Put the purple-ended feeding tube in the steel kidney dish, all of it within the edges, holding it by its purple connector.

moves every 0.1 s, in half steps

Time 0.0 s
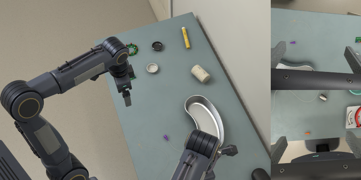C558 R521782346500600500530500405110e486724276 L464790429500600500470500596110e404718380

R500498497 L500498497500500500460
L510516493500516500460
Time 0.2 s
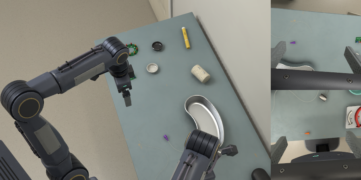C558 R522782346500600500530500405110e486724276 L464790428500600500472500596110e404718380

L526542485500538500460
L537560480500552500500
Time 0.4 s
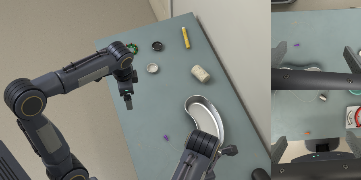C558 R522782346500600500530500405110e486724276 L468796427499600500489500599099e406718382

L541564478501558498460
L538564478501558498460
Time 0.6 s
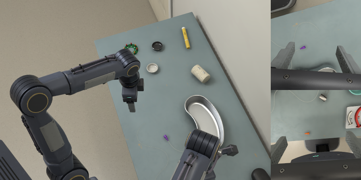C558 R522782346500600500530500405110e486724276 L472804425500600500511500599070e409718384

L538564478500558500460
L538564478500558500471
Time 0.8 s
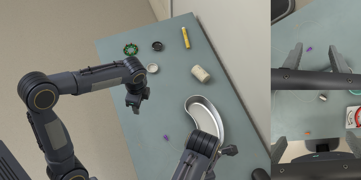C558 R522782346500600500530500405110e486724276 L477811423499600500533501595041e413719387

L540564480501558498500
L541564478501556498500
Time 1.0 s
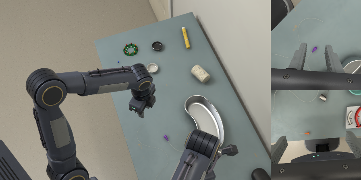C558 R522782346500600500530500405110e486724276 L481818421500600500552500585034e418721391

L542568476500556497500
L549576474498556499500
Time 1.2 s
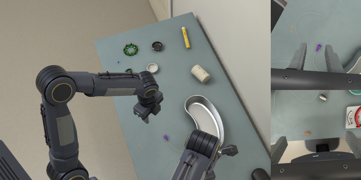C558 R522782346500600500530500405110e486724276 L486826418500600500569500572034e424722394

L553582472500554500500
L552578474501546498500
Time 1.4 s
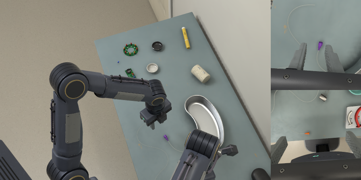C558 R522782346500600500530500405110e486724276 L492836415499600499582501557034e432726399

L545566476501532498500
L530542483501518498500
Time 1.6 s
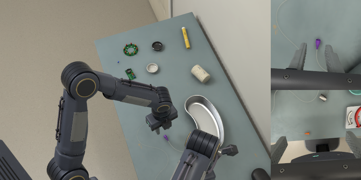C558 R522782346500600500530500405110e486724276 L497842413499600499588501548034e439730402

L513516492
L501500498
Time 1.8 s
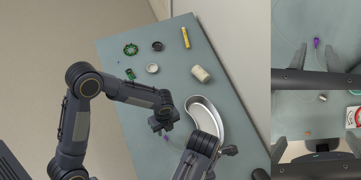C558 R522782346500600500530500405110e486724276 L498843413500600500589500547034e441731403

hold
hold
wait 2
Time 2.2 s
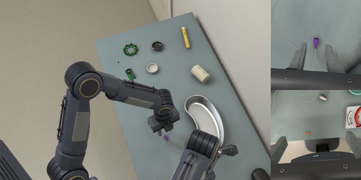C558 R522782346500600500530500405110e486724276 L498843413500600500588500547034e441731403

L498496496
hold
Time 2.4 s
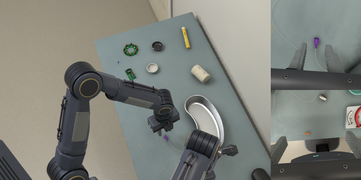C558 R522782346500600500530500405110e486724276 L498843413500600500588500547034e441731402

hold
L498502499
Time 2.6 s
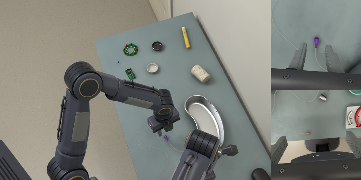C558 R522782346500600500530500405110e486724276 L498843413500600500588500547034e441731402

L501516496
L504534491
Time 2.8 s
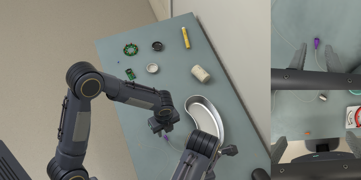C558 R522782346500600500530500405110e486724276 L498846412500600500588500547034e442731403

L506542492
L502542494
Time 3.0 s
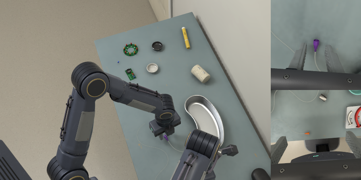C558 R522782346500600500530500405110e486724276 L499851412500600500588500547034e446734404

L501532496
L500522497
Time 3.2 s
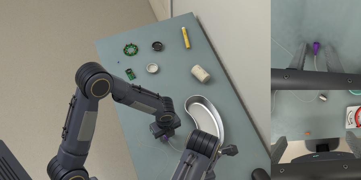C558 R522782346500600500530500405110e486724276 L499854411500600500588500547034e448736405

L500510497
hold
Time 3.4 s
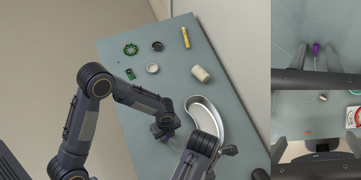C558 R522782346500600500530500405110e486724276 L499855411500600500588500547034e449736405

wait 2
L498500499500500500466
hold
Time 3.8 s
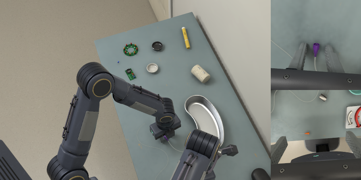C558 R522782346500600500530500405110e486724276 L499855411500600500588500547034e449736405

L498498499
hold
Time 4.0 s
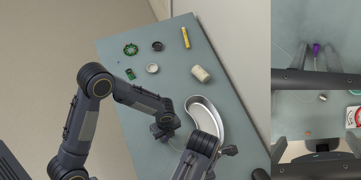C558 R522782346500600500530500405110e486724276 L499855412500600500588500547026e449736405

hold
hold
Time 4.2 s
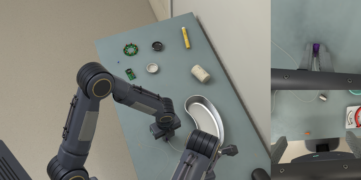C558 R522782346500600500530500405110e486724276 L499855412500600500588500547011e449736405

hold
hold
L496486505
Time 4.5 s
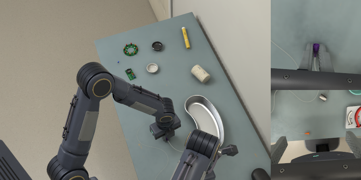C558 R522782346500600500530500405110e486724276 L499855412500600500588500547010e449736405

L491464516
L490438527502506497500
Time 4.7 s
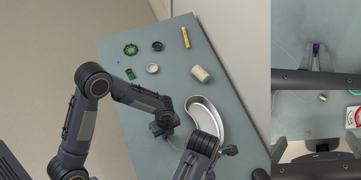C558 R522782346500600500530500405110e486724276 L498852413500600500588500547010e446735405

L493418532506514492500
L498404536508518489500
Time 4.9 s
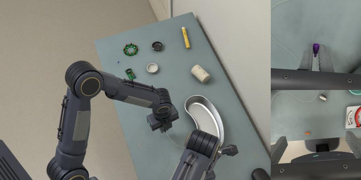C558 R522782346500600500530500405110e486724276 L497843417503600502591496542010e439731403

L508400533509520487500
L518398533509520487500
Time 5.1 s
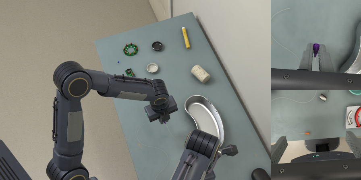C558 R522782346500600500530500405110e486724276 L498832421508600505593490535010e432727400

L526400529509520487500
L532400524511520488500
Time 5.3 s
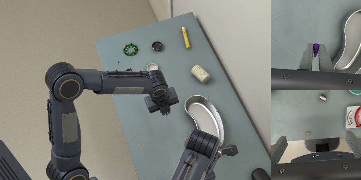C558 R522782346500600500530500405110e486724276 L501821425514599507595485528010e428725398

L539398521511522488500
L543404519511522488500
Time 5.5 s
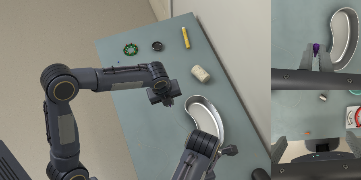C558 R522782346500600500530500405110e486724276 L505810427518598510596480519010e426724396

L549402521514520488500
L552404521514520488500
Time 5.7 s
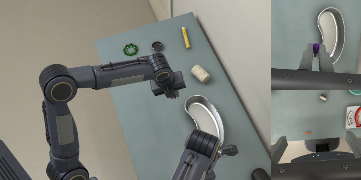C558 R522782346500600500530500405110e486724276 L510800430524596513596475510010e425723395

L553406522514520488500
L555406523514520488500
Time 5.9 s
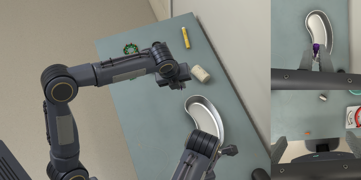C558 R522782346500600500530500405110e486724276 L516789433529594516595470501010e426723396

L553410526516520489500
L551410532516520489500
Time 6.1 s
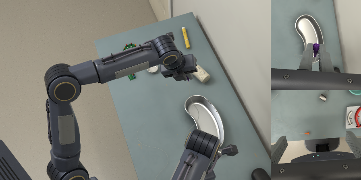C558 R522782346500600500530500405110e486724276 L522780436534592519594467492010e429724397

L547410537516518489500
L541416542517516490500
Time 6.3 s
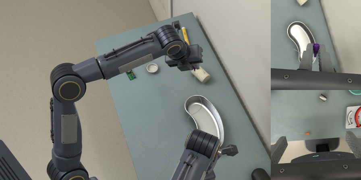C558 R522782346500600500530500405110e486724276 L528770440539590521592464484010e432726398

L531424545516516492500
L521438543513514492500
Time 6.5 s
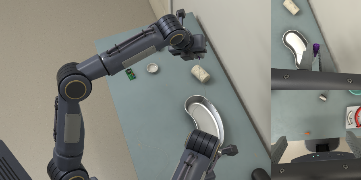C558 R522782346500600500530500405110e486724276 L531762445543587524590463476010e436727399

L513448539510512493500
L508462533509508494500
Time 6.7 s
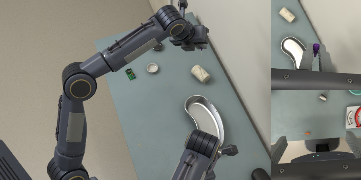C558 R522782346500600500530500405110e486724276 L533756450546585525587461470010e439729401

L503472522508506496500
L501482513
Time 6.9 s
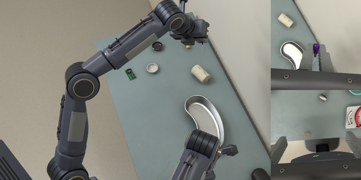C558 R522782346500600500530500405110e486724276 L534753453548584526586461467010e441730402

L499490504
hold
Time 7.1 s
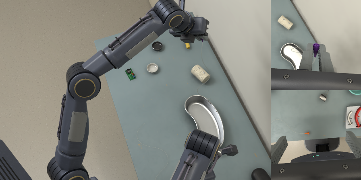C558 R522782346500600500530500405110e486724276 L534752454548583526586461467010e441730402

hold
hold
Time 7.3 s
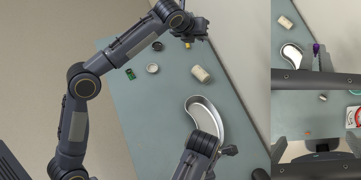C558 R522782346500600500530500405110e486724276 L534752454548583527586461467010e441731402

hold
hold
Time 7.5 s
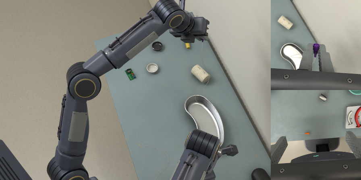C558 R522782346500600500530500405110e486724276 L534752454548583527586461467010e441730402

L498498496
hold
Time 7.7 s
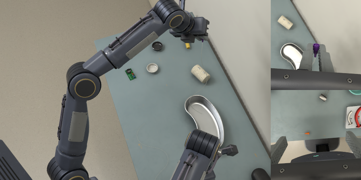C558 R522782346500600500530500405110e486724276 L534752454548583527586461467010e441730402

hold
hold
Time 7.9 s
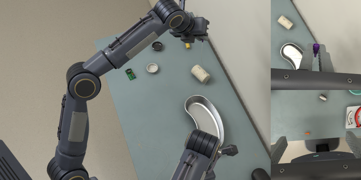C558 R522782346500600500530500405110e486724276 L534752453548583527586461467010e441730402

hold
hold
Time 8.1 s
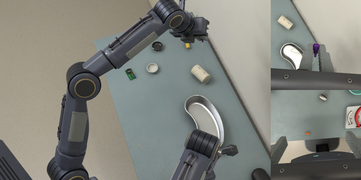C558 R522782346500600500530500405110e486724276 L534752453548583527586461467010e441730402

hold
hold
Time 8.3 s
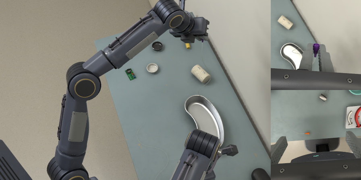C558 R522782346500600500530500405110e486724276 L534752453548583527586461467010e441730402

hold
hold
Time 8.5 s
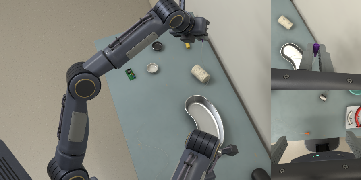C558 R522782346500600500530500405110e486724276 L534752453548583527586461467010e441730402

hold
hold
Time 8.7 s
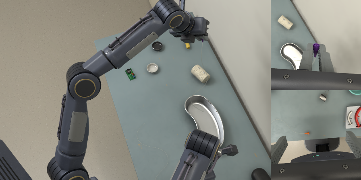C558 R522782346500600500530500405110e486724276 L534752453548583527586461467010e441730402

hold
hold
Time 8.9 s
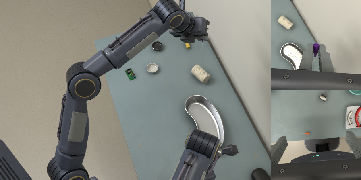C558 R522782346500600500530500405110e486724276 L534752453548583527586461467010e441730402

hold
hold
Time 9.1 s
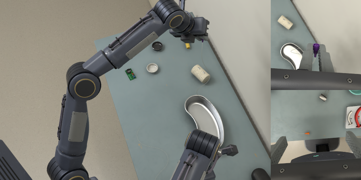C558 R522782346500600500530500405110e486724276 L534752453548583527586461467010e441730402

hold
hold
